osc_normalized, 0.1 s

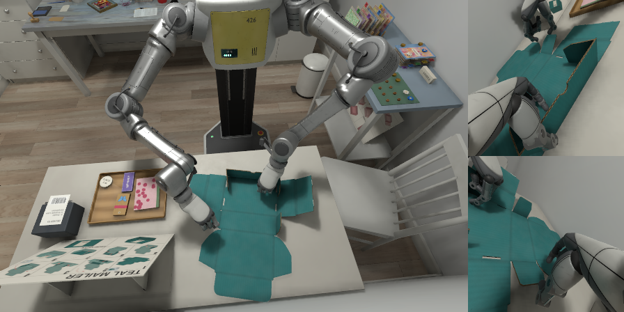R 740 -180 43, 16 7 -99, 71 69 16, 24, tips 15 22 122, 17 78 124, 7 47 80, -11 43 71. L 603 63 20, -15 12 -98, -80 57 19, 35, tips 12 -8 133, 18 -72 133, 7 -47 79, -11 -43 70. Base. Camera 963 -89 873, -51 3 -86, 8 100 -1

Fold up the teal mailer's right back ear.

[0.001, 0.009, 0.009, 0.000, 0.000, 0.000, 0.82, 0.001, 0.009, -0.002, 0.000, 0.000, 0.000, 0.000, 0.000, 0.000, 0.000, 0.000, 0.000, 0.000, 0.000, 0.000, 0.000, 0.000, 0.000, 0.09, 0.000, 0.000, 0.000, 0.000, 0.000, 0.000, 0.000, 0.000, 0.000, 0.000, 0.000, 0.000, 0.000, 0.000, 0.000]
